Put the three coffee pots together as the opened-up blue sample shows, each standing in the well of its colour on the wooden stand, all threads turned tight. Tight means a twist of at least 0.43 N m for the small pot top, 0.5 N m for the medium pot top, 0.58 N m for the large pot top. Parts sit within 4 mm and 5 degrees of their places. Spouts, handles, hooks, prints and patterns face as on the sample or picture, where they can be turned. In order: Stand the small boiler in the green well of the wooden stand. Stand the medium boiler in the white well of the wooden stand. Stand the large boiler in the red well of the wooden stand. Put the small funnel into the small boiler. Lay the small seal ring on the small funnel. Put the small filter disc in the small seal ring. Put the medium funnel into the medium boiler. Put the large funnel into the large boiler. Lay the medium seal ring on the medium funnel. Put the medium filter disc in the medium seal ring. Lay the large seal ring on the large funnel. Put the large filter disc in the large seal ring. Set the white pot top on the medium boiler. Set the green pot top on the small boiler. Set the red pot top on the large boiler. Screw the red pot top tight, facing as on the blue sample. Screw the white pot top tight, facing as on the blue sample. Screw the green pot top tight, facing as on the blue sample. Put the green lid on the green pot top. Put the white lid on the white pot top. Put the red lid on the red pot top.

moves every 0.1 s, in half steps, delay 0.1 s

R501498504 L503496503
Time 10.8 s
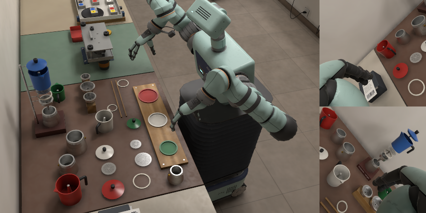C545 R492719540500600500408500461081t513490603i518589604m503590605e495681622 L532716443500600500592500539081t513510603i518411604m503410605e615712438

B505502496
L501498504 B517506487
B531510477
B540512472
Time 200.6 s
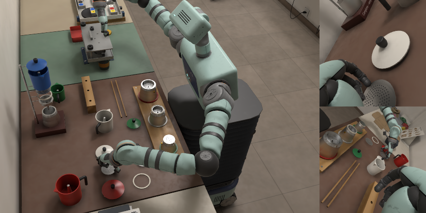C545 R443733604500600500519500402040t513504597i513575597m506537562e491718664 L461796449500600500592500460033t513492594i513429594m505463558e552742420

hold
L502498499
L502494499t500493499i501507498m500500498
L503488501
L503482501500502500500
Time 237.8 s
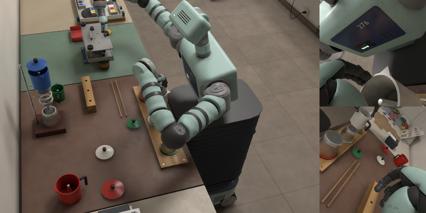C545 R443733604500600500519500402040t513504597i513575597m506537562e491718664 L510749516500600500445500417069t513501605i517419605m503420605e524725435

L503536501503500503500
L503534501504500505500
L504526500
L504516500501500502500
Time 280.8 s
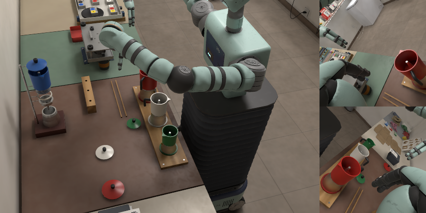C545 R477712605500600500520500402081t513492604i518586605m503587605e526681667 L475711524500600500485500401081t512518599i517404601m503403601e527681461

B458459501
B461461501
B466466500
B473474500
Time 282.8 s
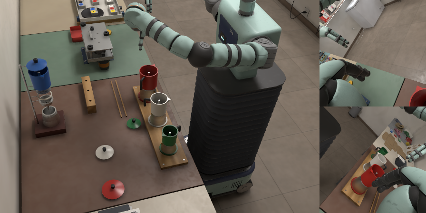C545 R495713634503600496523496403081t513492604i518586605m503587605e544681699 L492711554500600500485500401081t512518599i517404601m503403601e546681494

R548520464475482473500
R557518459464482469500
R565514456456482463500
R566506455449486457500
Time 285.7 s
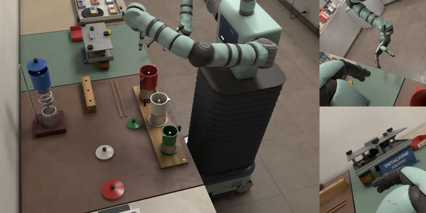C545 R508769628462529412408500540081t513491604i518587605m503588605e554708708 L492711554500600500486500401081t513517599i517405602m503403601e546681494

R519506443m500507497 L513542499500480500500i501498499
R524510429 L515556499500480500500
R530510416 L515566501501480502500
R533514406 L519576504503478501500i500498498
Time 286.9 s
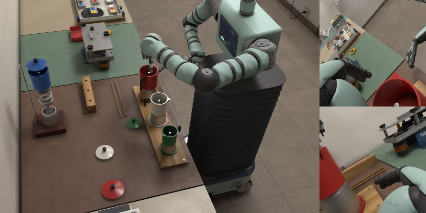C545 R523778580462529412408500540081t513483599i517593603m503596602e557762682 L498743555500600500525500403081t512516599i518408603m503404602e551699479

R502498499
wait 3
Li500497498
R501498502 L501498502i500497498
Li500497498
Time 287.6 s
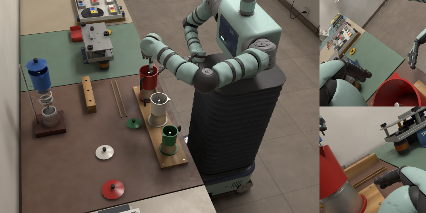C545 R523778579462529412408500540081t513483599i517593603m503596602e557763681 L498743555500600500525500403081t512516599i518407603m503404602e551699479

hold
hold
R487500488 L508496493514504503500
R470502477 L513496489528510506500
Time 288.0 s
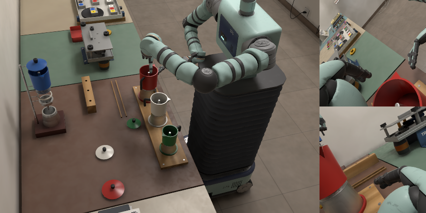C545 R522778579462529412408500540081t513483599i517593603m503596602e557762681 L498743556500600501524501403081t512516599i518408603m503404602e551699480

R455502466 L515502484531512508500
R443504458e449500457 L514508482533510507500
R436508450e446500448 L510516488533510507500
R436510445 L507522491530510506500
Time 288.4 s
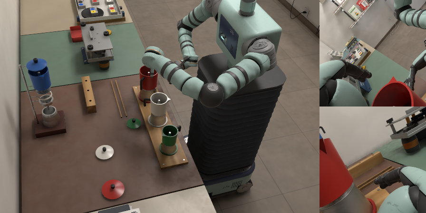C545 R511780571462529412408500540081t513483599i517593603m503596602e549763674 L500744553496597526516526405081t512516599i518408603m503405602e557710472

R451512444 L505526496522508502500
R467512448 L504530500515506501500
R480510458 L504518500507502502500
R486508469 Li500497498
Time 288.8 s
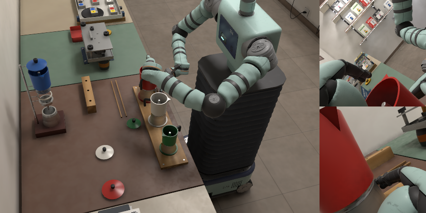C545 R500783559462529412408500540081t513483599i517593603m503596602e541764662 L501750553496591540510541409081t512516599i518408603m503405602e561722471

R496502484 Li500497498
R500498496i500505497 Li500497498
Ri501505497
Rt500502502i500496502m500497502 Li500496498
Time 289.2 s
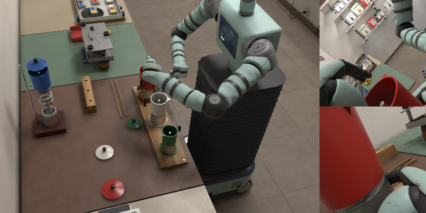C545 R499784556462529412408500540081t513483599i517595602m503596602e540765657 L501750553495591540510541409081t512516599i517408603m503405602e562722471

Rt500504503i500494503m500495503
Ri500495502m500495503
Rt500506503m500494502
Rt500507503m500494501
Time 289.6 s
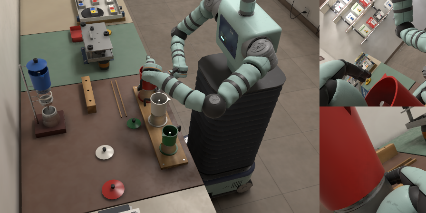C545 R499784556462529412408500540081t513486602i518591604m503591605e540765657 L501750552495591540510541409081t512516599i517407603m503405602e562722471

Rm500494500 L503498501
Rt500504501i501500500
Rt500507502i500495502m500498500
Rt500522503i499485504m500493501
Rt501537501i499475504m500487501
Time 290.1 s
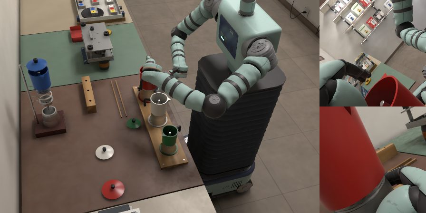C545 R499784556462529412408500540081t513493604i518590604m503587605e540765657 L501751553495591540510541409081t513516599i517407602m503405602e561722471

Rt501542500i499472504m500485501
Rm500485500
Ri499477502
R502500499t501540499 Li500498498
R502502499
R503504501
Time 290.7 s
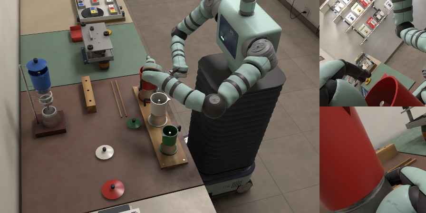C545 R499784556462529412408500540077t513496605i517584605m503585606e540765657 L501751553495591540510541409081t513516599i517407602m503405602e561722471

R503506501
hold
hold
R500504500
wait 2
Rt498539499m500485500
hold
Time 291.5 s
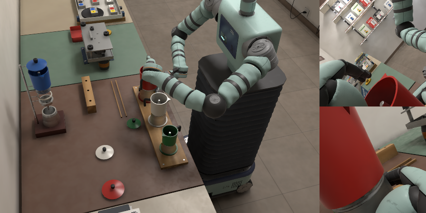C545 R499785556462529412408499540076t515496605i518584605m504585606e540765657 L501751553495591540510541409081t512516599i517407603m503405602e561722471

L501496502
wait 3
L482498498
L463498499
Rt497539499i499479503 L444498511
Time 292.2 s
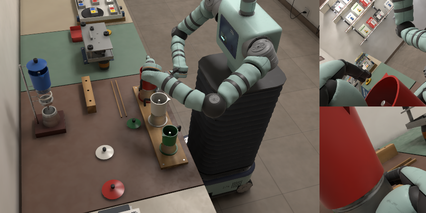C545 R499785556462529412408499540076t515496605i518584605m504585606e540765657 L499750553495591540510541409081t512516599i517407603m503405602e560722472

L432498524500500500500
L437498543
L448498560t499500501
L468498572t498499501
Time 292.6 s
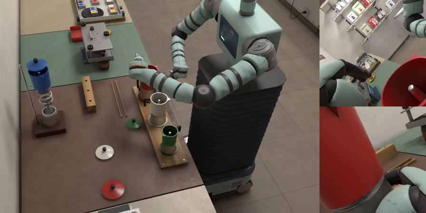C545 R499785556462529412408500540077t515496605i519585605m505585606e540765657 L486751558496591541510541409081t514517599i517407603m503405602e551721484

L490498579t498499501
L514496576
L533496571
L554498558t499498500
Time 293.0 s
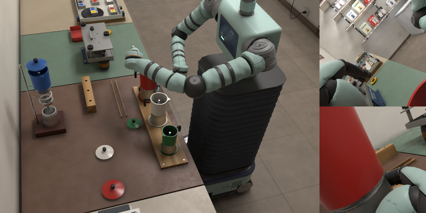C545 R499785556462529412408500540077t515496605i519585605m505585606e540765657 L483751574496592540510540409081t512518600i517407603m503405602e545720495

Rt496538499 L570498542t500498501
L578498519t501498501
L581498499t503498501
L576498475e535510446
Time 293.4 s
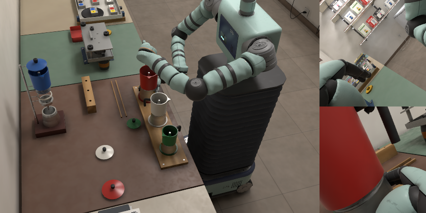C545 R499785556462529412408500540077t515496605i519585605m505585606e540765657 L497751584495591540510540409081t509516600i517407602m503405602e547722491

L567500457t505499500
L552500440t505501500
L534500427
L510498421t504503499
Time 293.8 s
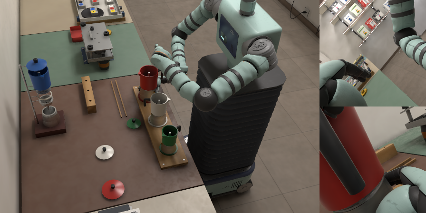C545 R499785556462529412408500540077t515496605i519585605m505585606e540765657 L511751575495591540510541409081t512513601i517407602m503405602e556723478

L487498421t503504498
L465498430
L448500443t500505498i501498498
L434500461i501498499
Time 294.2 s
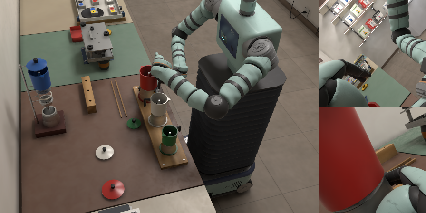C545 R499785556462529412408500540077t515496605i519585605m505585606e540765657 L509751558495591541510541409081t516515600i517406602m503405602e563723470

L426498479t497504499
L422498502t496503499i500498498
L426498524t495502499i500498498
L438498545t495500499
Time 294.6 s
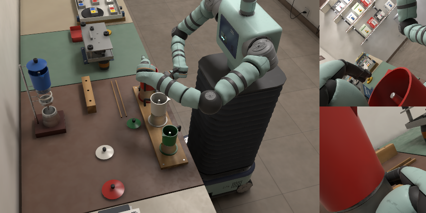C545 R499785556462529412408500540077t515496605i519585605m505585606e540765657 L493751554496591541510541409081t517519599i518407603m503405602e556722477

L453498561t494499500i500497498
L472498573t496498501
Rt495538499m500484501 L492498580t498497501
L515498578t498497501
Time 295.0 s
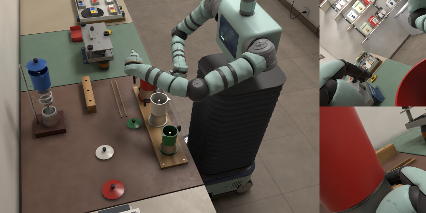C545 R499785556462529412408500540077t515496605i519585605m505585606e540765657 L482752566496591540510541409081t512520598i518408603m503405602e546720492

L535498570t499496501
L556496556
L571498539
L579498517t502498501
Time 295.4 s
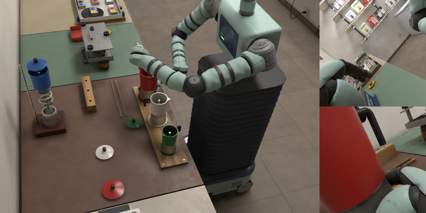C545 R499785556462529412408500540077t514496605i519585605m505585606e540765657 L489752582495592540510540409081t510517599i518408603m503405602e545721495

L582498496t503499501
L575498473t504499501e534510444
L566498453t505500501
L549500438t505501500
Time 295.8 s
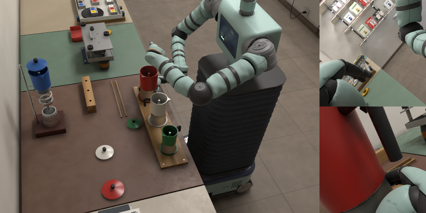C545 R499785556462529412408500540077t514496605i519585605m505585606e540765657 L506752581495591540510540409081t509514600i518408603m503405602e551722484

L532500426t505502500i500497498
L509500422t504503499i500497498
L489498425t503504499i500497498
L477498440t502505498
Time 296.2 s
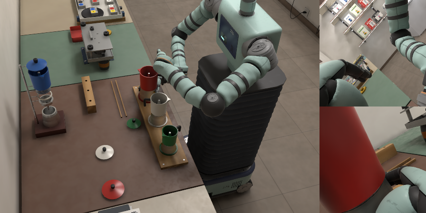C545 R499785556462529412408500540077t514496605i519585605m505585606e540765657 L512752566495591540510541409081t514513601i518408603m503405602e561722471

L477496462t500506498i500494497m500498500
L488482485t499507497i500493496m500498499
L500466500498502501500t498506497
L505458507491506499500t497504498
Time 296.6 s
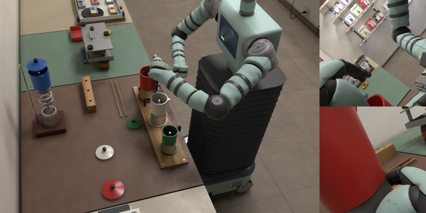C545 R499785556462529412408500540077t514496605i519585605m505585606e540765657 L508750557495591541510541409081t517518600i517406602m503403601e563722469

L501462508485512499500t497500500
L489478504480516499500t498498501
L476494499478518500500t499497501
L471502496478518500500
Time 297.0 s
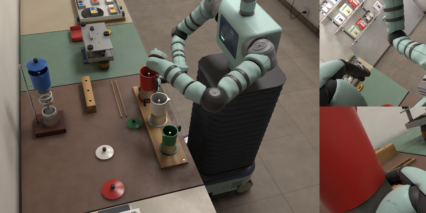C545 R499785556462529412408500540077t514496605i519585605m505585606e540765657 L508744558499595531503531405081t513521599i517404601m503403601e558713472

L473506497477518500500
L478506498477518502500
L480506499477520502500
L484506498476520505500
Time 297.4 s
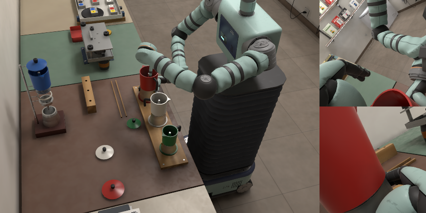C545 R499785556462529412408500540077t514496605i519585605m505585606e540765657 L502745556502599515489515402081t513519599i517404601m503403601e550706480

L487504499479516506500
L494500500486510503500
hold
hold
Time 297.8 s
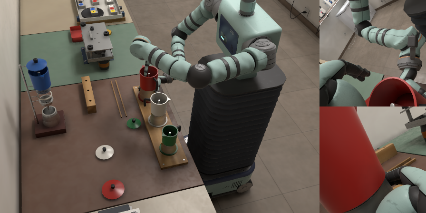C545 R499785556462529412408500540077t514496605i519585605m505585606e540765657 L498747556500600500476500403081t513519599i517404601m503403601e546701488

hold
hold
L502510499
L502520499
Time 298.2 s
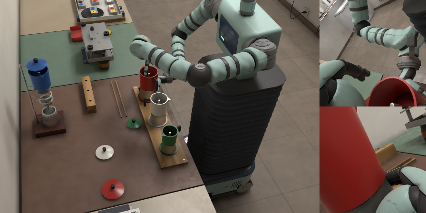C545 R499785556462529412408500540077t514496605i519585605m505585606e540765657 L498747556500600500476500403081t513519599i517404601m503403601e546701488

L503524501
Ri499479503m499483500 L503522501t500497501i500506502m500502501
L503516501t500495502i500511504m500504503
L502510499m500504503
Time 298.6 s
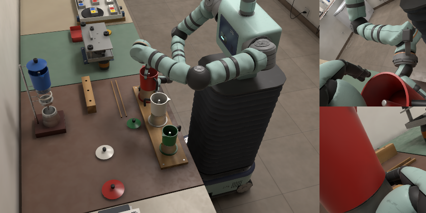C545 R499785556462529412408500540077t514496605i519585605m505585606e540765657 L499753556500600500476500403081t513517599i517408603m503403601e546703488

L502504499t500497502i501501500m500505503
L501504497m500506502
L500504496t500498502m500506502
L500504496t500496502m500505501
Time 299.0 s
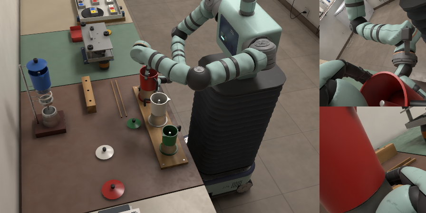C545 R499785556462529412408500540077t514496605i519585605m505585606e540765657 L499754556500600500476500403081t513514602i518411604m503410605e546704488

Lt500494502m500505500
Lt500494502m500505500
Lt500499500m500501500
Lt500486503i499511503m500505500
Lt501470504i499521505m500510501
Lt501457501i499530504m500515500
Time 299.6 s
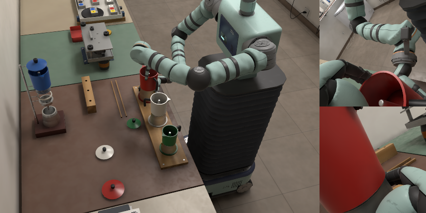C545 R499785556462529412408500540077t514496605i519585605m505585606e540765657 L499754556500600500476500403081t513509603i518411604m503414605e546705488

L499502498500502500500
L499502498500518500500
L500502496498536501500
L499504496498542501500m501513500
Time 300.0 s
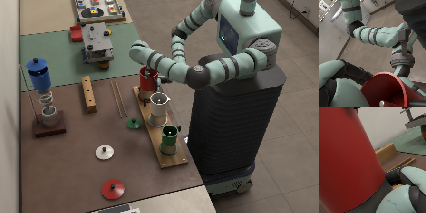C545 R499785556462529412408500540077t514496605i519585605m505585606e540765657 L499754556500600501467501406081t513509604i518413605m503416605e545704489

L499504496498544501500
L499504496499544503500
L499504498501544502500
L499504498500544500500
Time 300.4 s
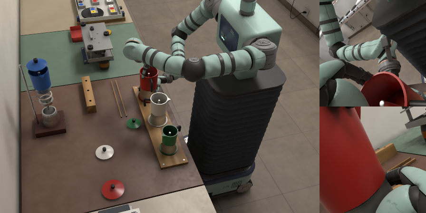C545 R499785556462529412408500540077t514496605i519585605m505585606e540765657 L499754556500600501438501421081t513509604i519413605m503416606e541702498

L499504498498544501500
L499504498498544501500
L499504498498544501500
Rt496537499 L499504498499544503500
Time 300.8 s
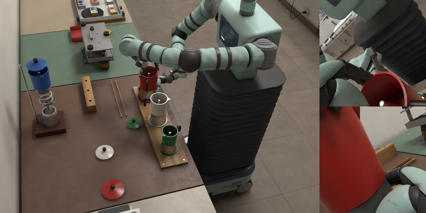C545 R499785556462529412408500540077t514496605i519585605m505585606e540765657 L499754556501600500416501445081t513509604i519414605m503416606e538699508

L499504498501544502500
L499504498500544500500t499457501i498527503m501513500
L499504498498544501500
L499504498499544503500
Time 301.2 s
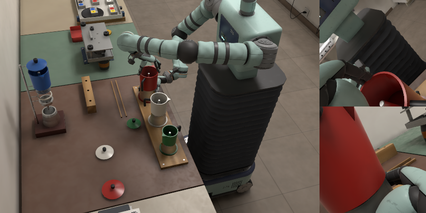C545 R499785556462529412408500540077t514496605i519585605m505585606e540765657 L499754556501600500403501475081t513509604i518414605m503416606e537696519

L500504500501542502500
L500504500500526500500
hold
hold
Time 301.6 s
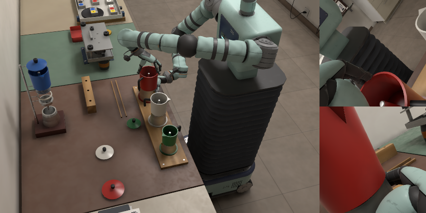C545 R499785556462529412408500540077t514496605i519586605m505585606e540765657 L499754556501600500400501498081t513510603i518414605m503416606e537695526

Lt498467503i499519503m501509500
L500502500501502502500t499489503i500506502m500503500
L500500500t500501500i500499500m500499500
Lt500501499m500499500
L502498499t500502499i500499499m500499500
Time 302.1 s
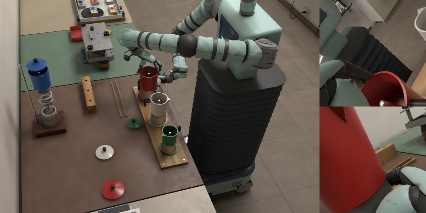C545 R499785556462529412408500540077t514496605i519585605m505585606e540765657 L499754556500600500400500499081t514511603i518412605m503415606e537695526

L502494499t499502498i500499499m500498500
L501486497t499506497i500495497m500493498
L501478497t499507496i499490494m500488495
L504468499t499505497i499488492
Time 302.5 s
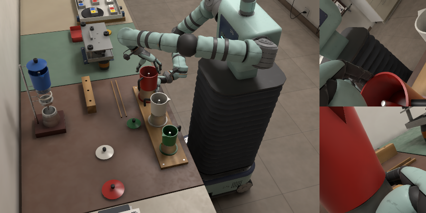C545 R499785556462529412408500540077t514496605i519585605m505585606e540765657 L499752556500600500400500499081t513515601i518411604m503410605e537694526

L504462499500498500500t500502499i500493495m501495497
L504474499500482500500i500498498
L504490499500462500500
L503498497500440500500i500501501
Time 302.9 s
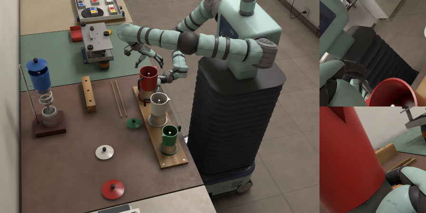C545 R499785556462529412408500540077t514496605i519585605m505585606e540765657 L499746556500600500401500489081t513518599i518402599m504403601e537690524

L501498497500424500500
L503498497502420499500
Rt497537499i498480502 L504498499502418499500
L502498499500418500500
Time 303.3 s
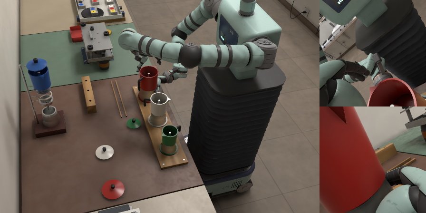C545 R499785556462529412408500540077t514496605i519585605m505585606e540765657 L499747556500600499422500438081t513518599i518403600m504403601e539694508

L502498499500418500500
L502498499503418501500
L502498499503416501500e535524429
L504498499503418501500
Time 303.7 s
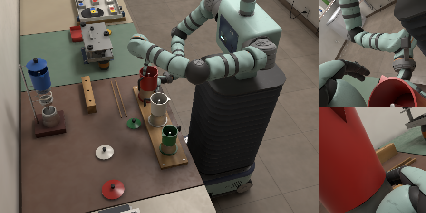C545 R499785556462529412408500540076t515496605i519584605m505585606e540765657 L499747556500600499474499403081t513518599i518403600m504403601e544698490

L502498499502418499500
L502498499502418499500
L503498501500422500500
L503496501502438499500
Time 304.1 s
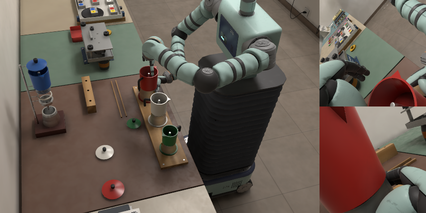C545 R499785556462529412408500540076t515497605i519584605m505585606e540765657 L499747556500600499536499407081t513518599i518403600m504403601e551699479

L504498505502458499500e505536492
L503498501500472500500e503586497
L499498496500484500500
hold
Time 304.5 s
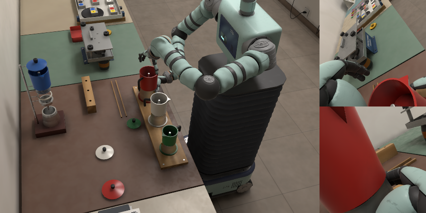C545 R499785556462529412408500540076t515497605i519584605m505585606e540765657 L499746556500600500562500421081t513518599i518403600m504403601e553705477

hold
hold
L503510501
L503524501
L501526502e501530504
